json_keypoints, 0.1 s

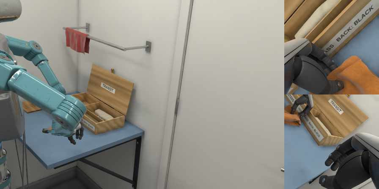R 371 -110 903, 25 23 -94, 71 62 34, 21, tips 15 28 124, 21 65 125, 4 65 125. L 454 231 830, -14 -3 -99, -97 -17 14, 19, tips 15 -30 124, 21 -63 125, 4 -64 125. Base. Camera -52 -1382 1675, 49 80 -36, 87 -49 9
{"right": {"points": [341.0, -137.3, 1015.7, 356.6, -122.9, 895.8, 386.1, -97.4, 909.8], "thumb": [15.1, 28.4, 124.0], "index": [20.9, 64.7, 125.4], "middle": [4.1, 65.0, 124.8]}, "left": {"points": [470.6, 233.9, 948.8, 435.0, 227.3, 832.7, 472.6, 233.9, 827.2], "thumb": [15.1, -30.0, 124.4], "index": [20.9, -63.4, 125.2], "middle": [3.9, -63.7, 125.2]}, "base": [0.0, 0.0, 0.000]}

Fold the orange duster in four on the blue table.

{"right": {"points": [341.1, -137.5, 1015.7, 356.7, -123.1, 895.7, 386.3, -97.5, 909.9], "thumb": [14.8, 28.0, 124.3], "index": [21.0, 64.6, 125.4]}, "left": {"points": [470.6, 233.9, 962.8, 435.2, 227.3, 846.7, 472.5, 233.9, 841.3], "thumb": [15.3, -29.8, 124.7], "index": [20.8, -63.4, 125.3], "middle": [3.9, -64.1, 125.8]}, "base": [0.0, 0.0, -0.001]}
